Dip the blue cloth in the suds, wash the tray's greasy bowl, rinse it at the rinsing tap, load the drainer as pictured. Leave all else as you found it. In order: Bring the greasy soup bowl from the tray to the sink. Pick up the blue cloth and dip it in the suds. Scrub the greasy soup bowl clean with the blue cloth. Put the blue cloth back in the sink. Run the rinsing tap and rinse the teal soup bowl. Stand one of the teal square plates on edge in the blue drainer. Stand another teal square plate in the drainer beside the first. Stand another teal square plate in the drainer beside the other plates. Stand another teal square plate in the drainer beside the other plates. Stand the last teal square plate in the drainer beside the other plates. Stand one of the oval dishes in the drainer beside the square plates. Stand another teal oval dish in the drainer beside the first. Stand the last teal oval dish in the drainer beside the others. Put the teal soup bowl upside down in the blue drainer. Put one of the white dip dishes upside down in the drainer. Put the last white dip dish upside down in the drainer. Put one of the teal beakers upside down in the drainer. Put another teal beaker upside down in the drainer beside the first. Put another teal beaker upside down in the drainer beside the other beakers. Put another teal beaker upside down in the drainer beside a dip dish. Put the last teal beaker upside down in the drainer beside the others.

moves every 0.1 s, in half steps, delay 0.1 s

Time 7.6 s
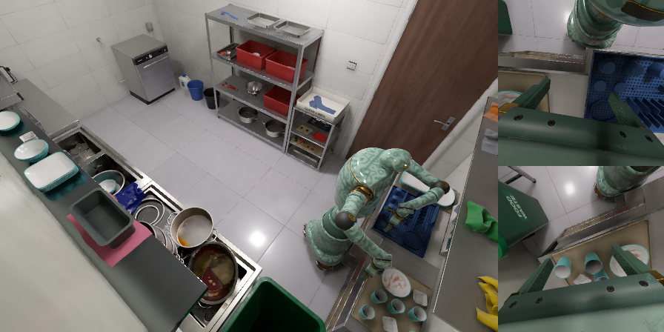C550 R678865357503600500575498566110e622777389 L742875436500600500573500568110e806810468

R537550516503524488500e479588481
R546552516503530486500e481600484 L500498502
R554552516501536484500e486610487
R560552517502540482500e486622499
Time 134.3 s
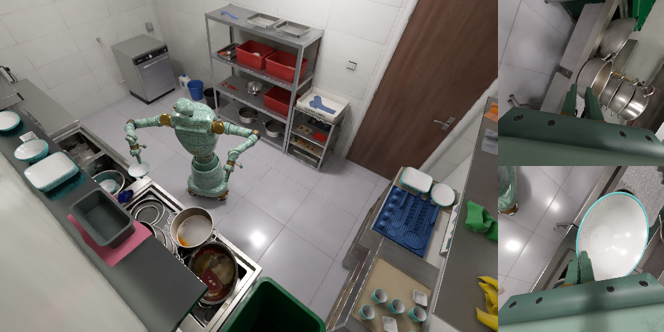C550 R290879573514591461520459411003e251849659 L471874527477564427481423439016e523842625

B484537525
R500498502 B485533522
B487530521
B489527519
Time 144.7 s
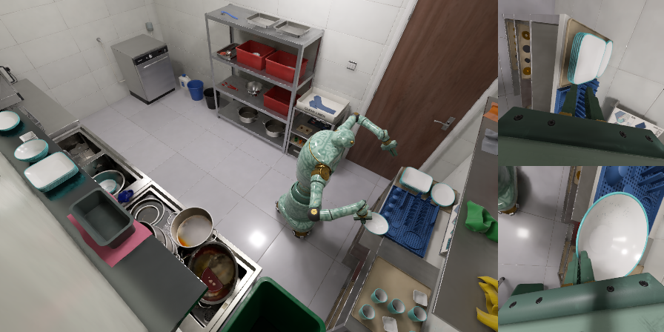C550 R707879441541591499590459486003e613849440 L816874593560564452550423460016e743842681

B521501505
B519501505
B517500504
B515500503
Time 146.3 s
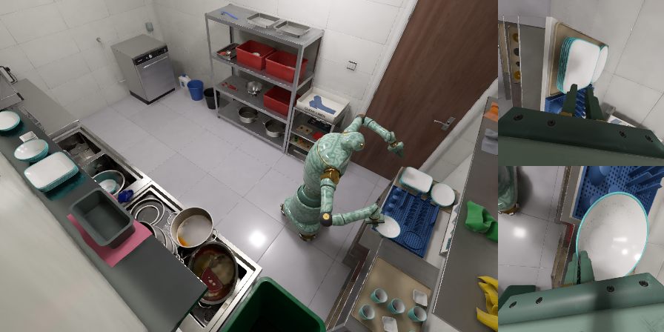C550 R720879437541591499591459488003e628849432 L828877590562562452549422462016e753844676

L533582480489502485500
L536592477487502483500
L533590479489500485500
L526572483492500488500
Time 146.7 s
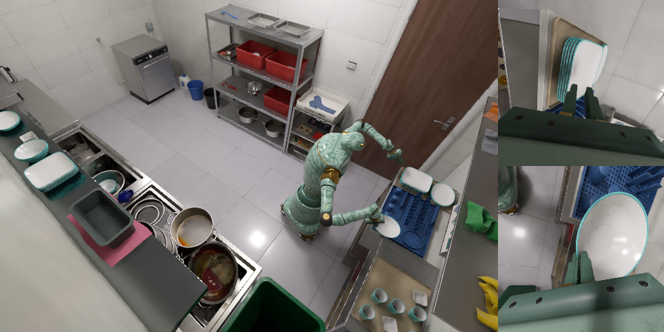C550 R720879437541591499591459488003e628849432 L836898585568551446540414469016e755859672

L517548489494500490500
L507524495
hold
hold
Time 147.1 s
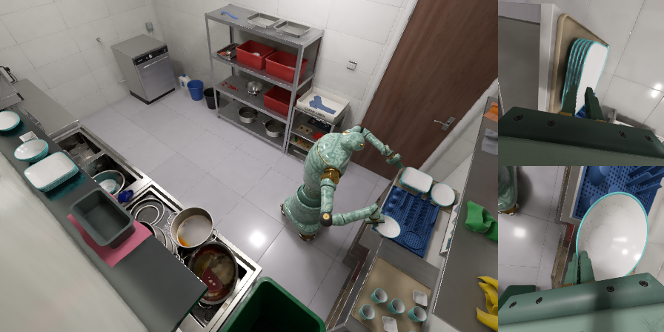C550 R720879437541591499591459488003e628849432 L837903584569547445537412471016e755866670

hold
hold
hold
L500498500
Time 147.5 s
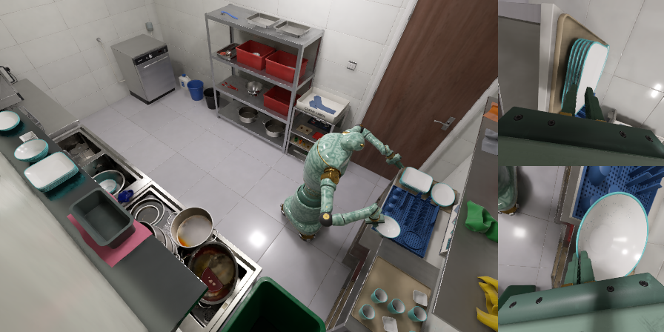C550 R720879437541591499591459488003e628849432 L837903584569547445537412471016e755866670

L502498500
hold
hold
hold
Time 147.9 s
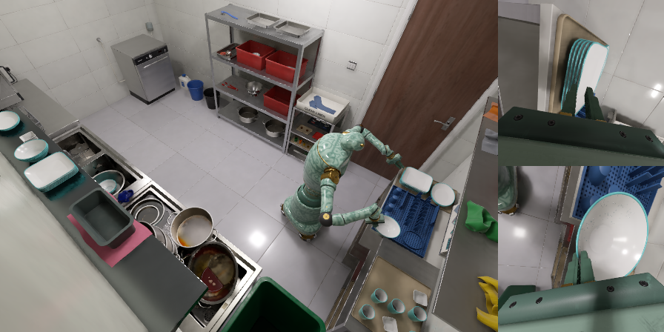C550 R720879437541591499591459488003e628849432 L838903584569547445537412471016e755866670

L505502497
L512508490
L522516484
L527518481
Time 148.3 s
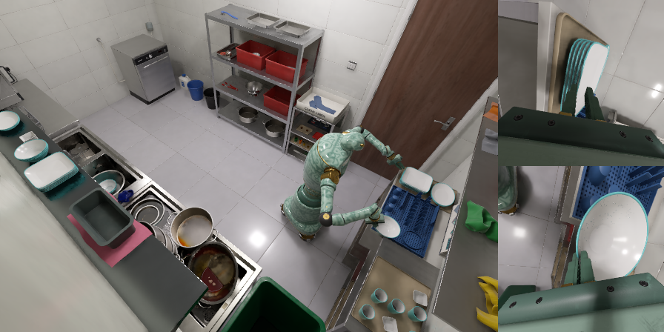C550 R720879437541591499591459488003e628849432 L841905581569547445537412471016e756869667

L525514481
L520508484
L515502489
L508500493
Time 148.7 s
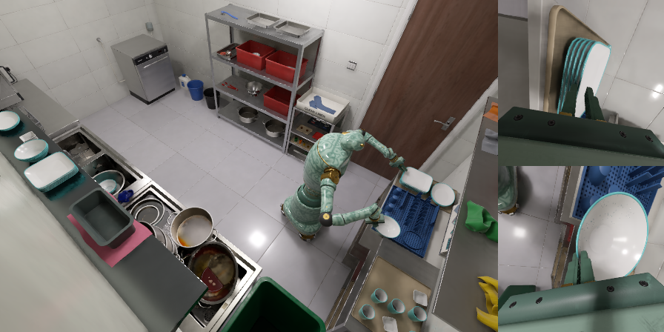C550 R720879437541591499591459488003e628849432 L845907578569547445537412471016e759873662

L504498499
hold
hold
L500500500500500500484
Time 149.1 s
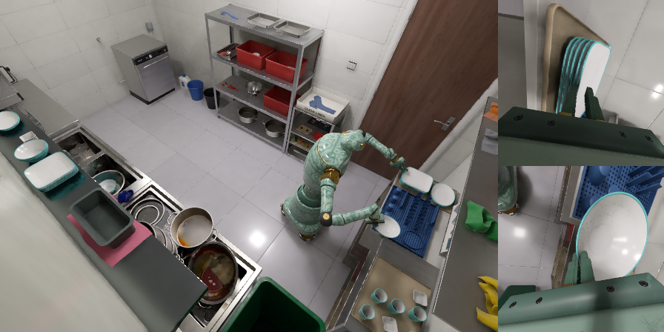C550 R720879437541591499591459488003e628849432 L846907578569547445537412471014e760873662

hold
hold
hold
L498498500
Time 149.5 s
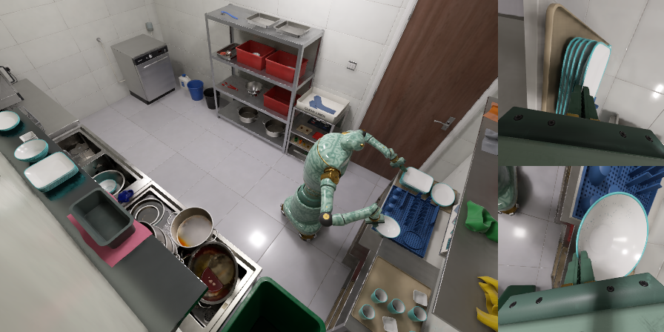C550 R720879437541591499591459488003e628849432 L846907578569548445537412470003e760873662

L495494503
L488488508502500502500
L478482518505500507500
L468478524508500510500
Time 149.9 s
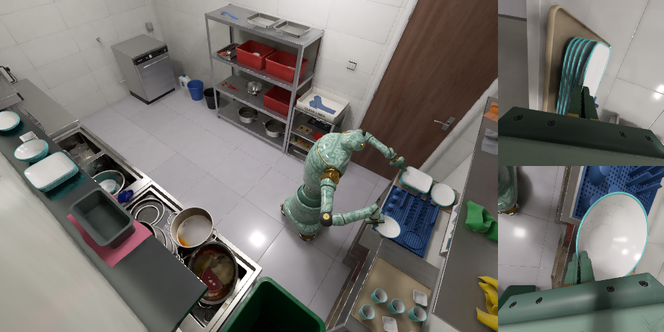C550 R720879437541591499591459488003e628849432 L843905579568550447539414469003e759870664

L463480531510500512500
L463484531509500514500
L471492522508500512500
L481498514507500508515
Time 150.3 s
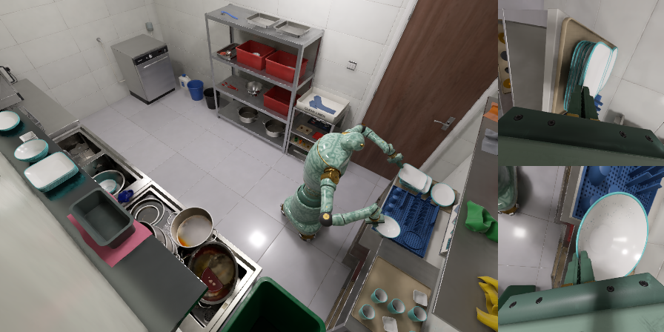C550 R720879437541591499591459488003e628849432 L836902585563560451547420462004e758861670

L490500508503500505500
hold
hold
L500500500
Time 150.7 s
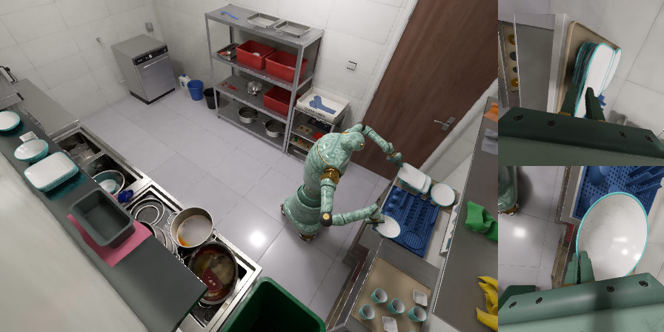C550 R720879437541591499591459488003e628849432 L835902586562562451548421462018e757859670

L500502498
L503504495
L508506493
L510508494
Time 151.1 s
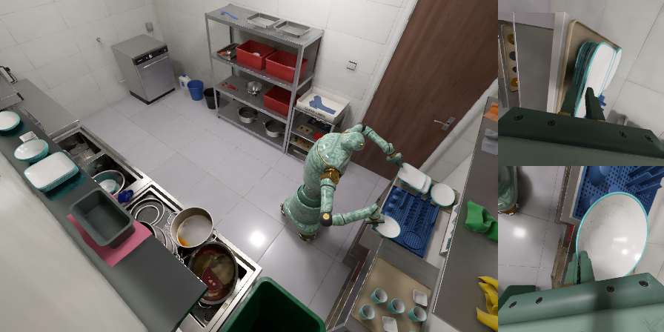C550 R720879437541591499591459488003e628849432 L836903585562562451548421462018e758861669

L510508494
L507506495
hold
hold
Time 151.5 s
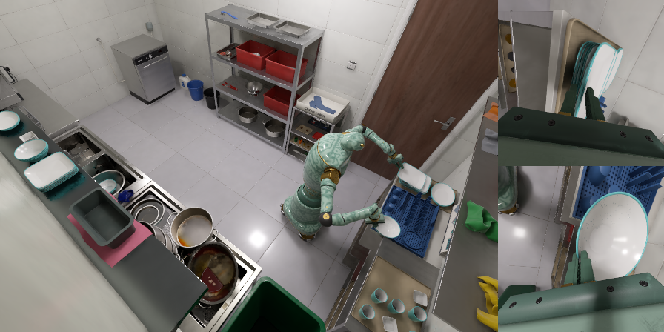C550 R720879437541591499591459488003e628849432 L838904584562562451548421462018e759863668

L498498500500500500482
hold
hold
hold
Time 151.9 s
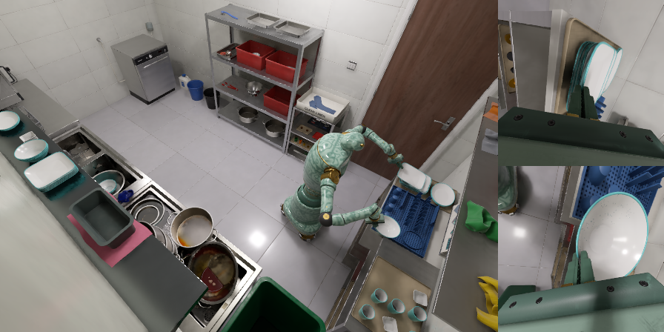C550 R720879437541591499591459488003e628849432 L838904584562561451548421462003e759863668

L498502502
L498492502498500498500
L498476502497500497500
L500446502493500492500
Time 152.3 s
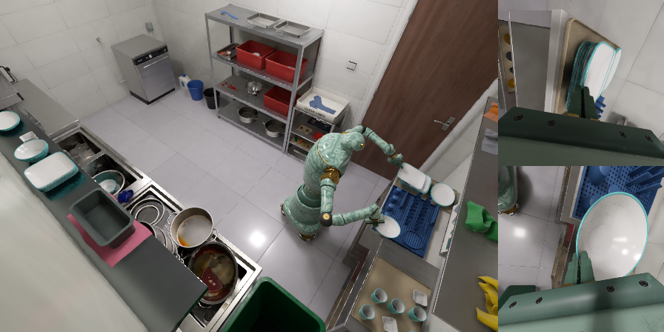C550 R720879437541591499591459488003e628849432 L837902584562561451548421463003e759862668

L500422500490500488500
L500410498490500488500
L503410497490502488500
L503428497492500490500
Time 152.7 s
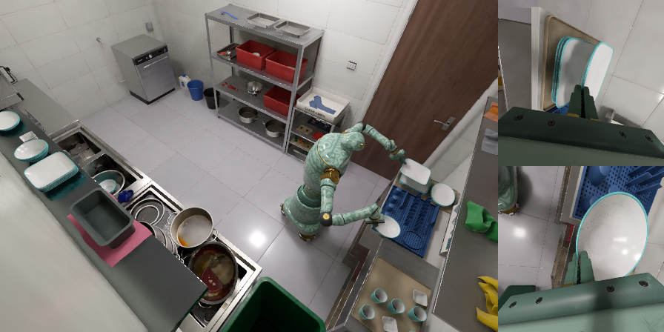C550 R720879437541591499591459488003e628849432 L838885584566553447542415467003e758856671

L502448498
L502472500497500497500
hold
hold
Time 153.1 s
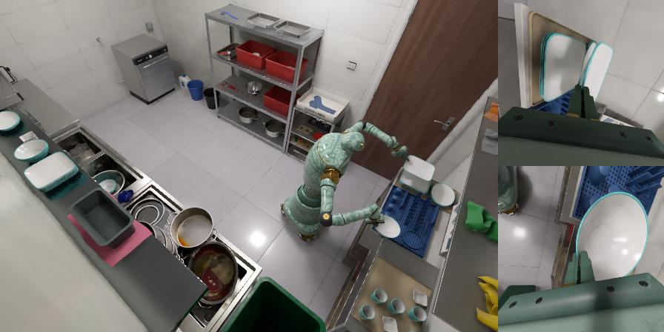C550 R720879437541591499591459488003e628849432 L838879584567551446540414469003e758854671

L498496500498500498500
L498496500
hold
L500496498498500498500
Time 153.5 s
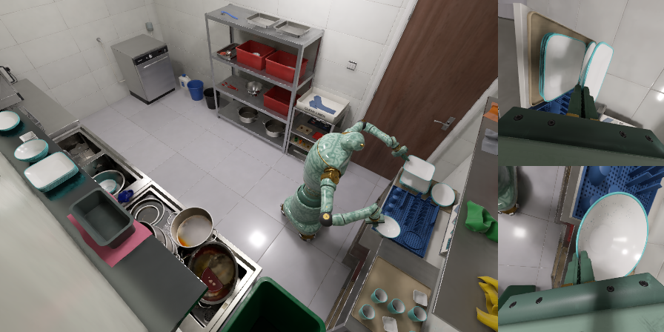C550 R720879437541591499591459488003e628849432 L838879584568551446540414469003e758854671

L499490487504500493500
L498480473513502488500
L495468448522504484500
L495456429531506478500
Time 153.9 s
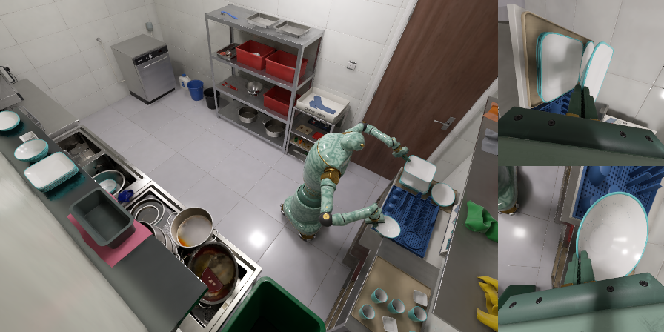C550 R720879437541591499591459488003e628849432 L838876578570552451534415459003e762859666

L494448415536506473500
L493444409539508472500
L493442409539508470500
L493442410539508470500
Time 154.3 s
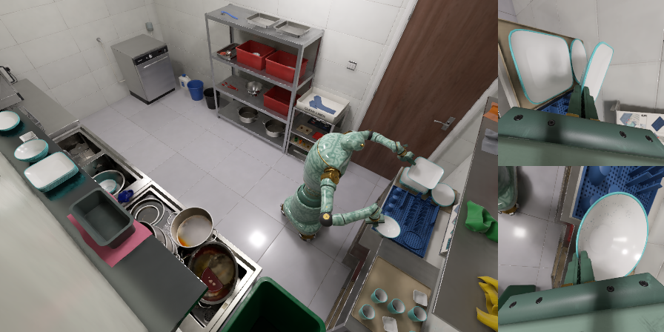C550 R720879437541591499591459488003e628849432 L837863557580549465513429431003e775865643

L492440412539508472500
L492440412539508472500
L492444414539508470500
L491452420539508470500
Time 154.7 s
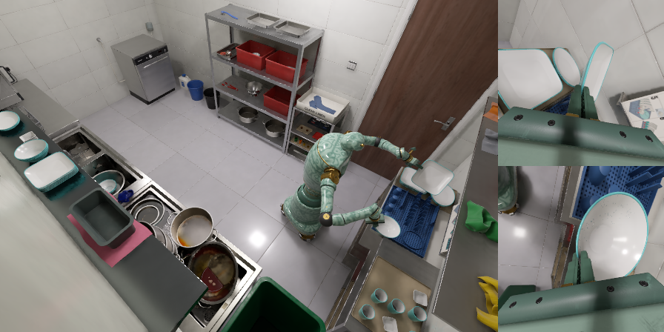C550 R720879437541591499591459488003e628849432 L836852538588541475497453412003e783861620

L490466432541506472500
L491480447541506472500
L490494459541508472500
L491502467541508470500
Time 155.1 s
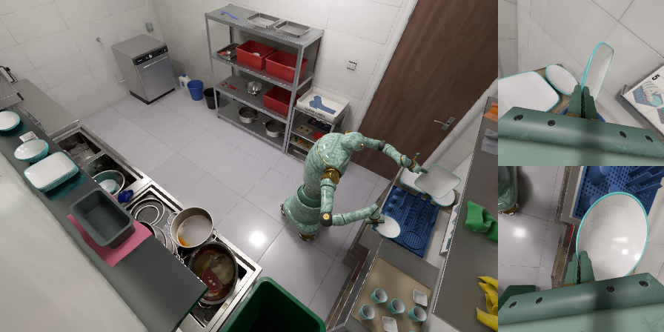C550 R720879437541591499591459488003e628849432 L835848528593532482488481403003e784857606

L490506469541508470500
L490508469538506473500
L492518472536506477500
L492526480527504481500
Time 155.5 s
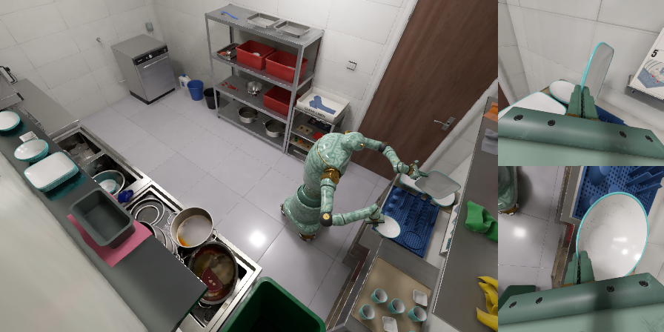C550 R720879437541591499591459488003e628849432 L833852521597517485482516403003e783856601

L494528489517504487500
L497526495508502493500
L498514500
L498504502500500498500
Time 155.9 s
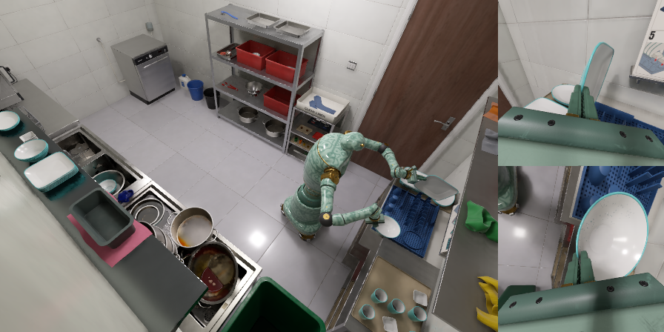C550 R720879437541591499591459488003e628849432 L832857519598514485482522404003e783857600

hold
hold
hold
L502504502497500495500
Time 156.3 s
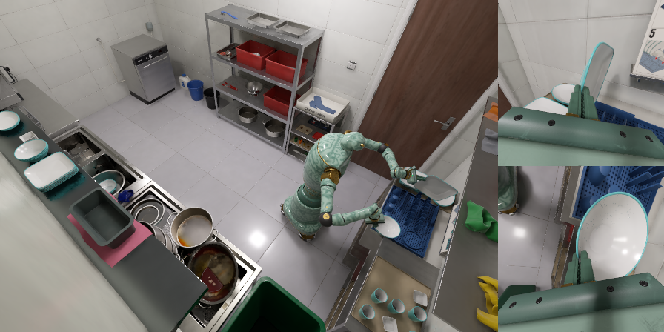C550 R720879437541591499591459488003e628849432 L832857520598514485482522404003e783857600

L503514503494500490500
L505532505490502488500
L507544508489502485500
L507554508489502485500e496522511
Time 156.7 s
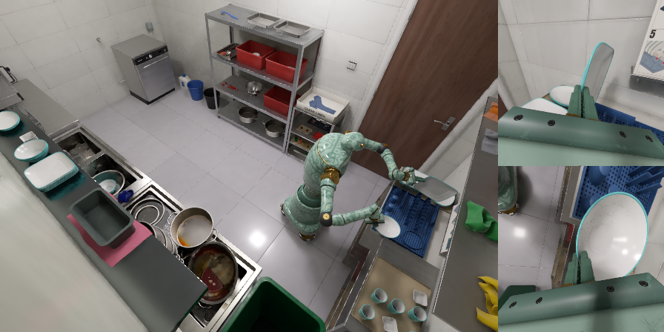C550 R720879437541591499591459488003e628849432 L834865520598503483483517403003e782861602

L503562505490502488500
L500564502492502490500
L500566502491502492500
L501562506489500496500
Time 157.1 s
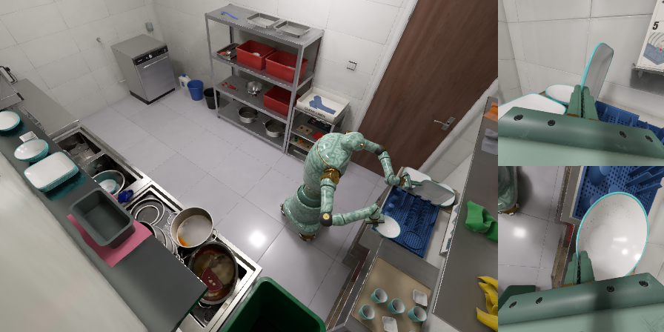C550 R720879437541591499591459488003e628849432 L834877521598496481482513402003e780868603

L504556509486500499500
L508546512485500505500
L509536516488500508500
L507522514490498506500
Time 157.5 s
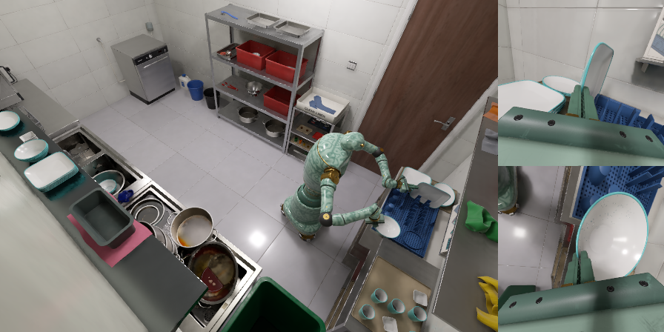C550 R720879437541591499591459488003e628849432 L836888522598498480480502402003e778873604

L506512510495498503511
hold
hold
hold
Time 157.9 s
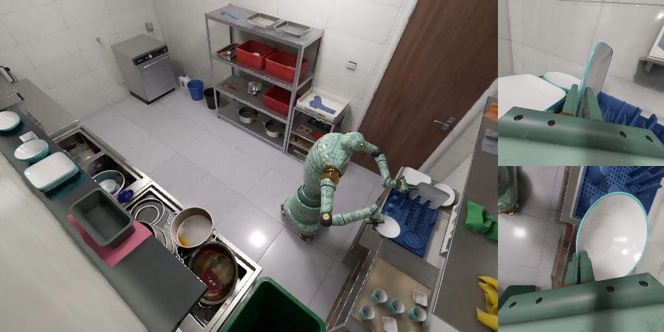C550 R720879437541591499591459488003e628849432 L837890524598499481481500402014e778873605

hold
L498498502
hold
hold
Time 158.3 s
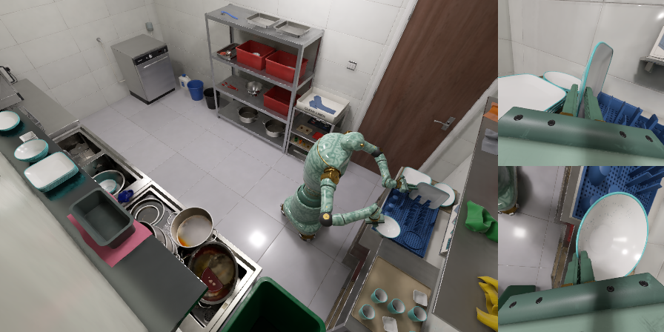C550 R720879437541591499591459488003e628849432 L837890524598499481481500402014e778873605

hold
L485498503
L470498506
L452494512497500503500e497512516
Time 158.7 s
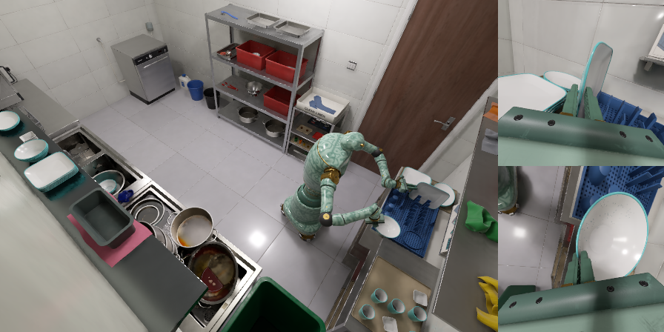C550 R720879437541591499591459488003e628849432 L833890524598499481481500402014e778875606

L439488518492500507500e496514520
L438474521483500515500
L447460526473498521500
L457450528464498527500
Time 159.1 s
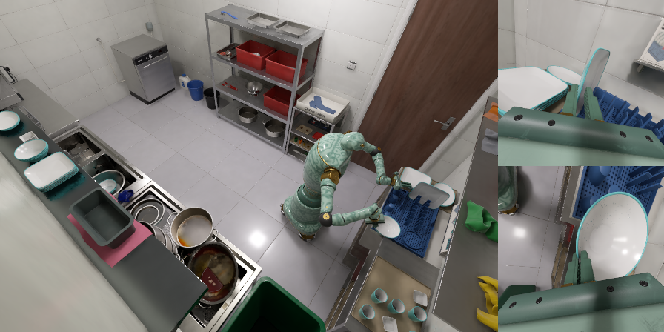C550 R720879437541591499591459488003e628849432 L820884529598509481483483403014e776878611

L465450531461500530500
L481466541459500530500
L497488553459498530503
L516516567460498532500e493492582
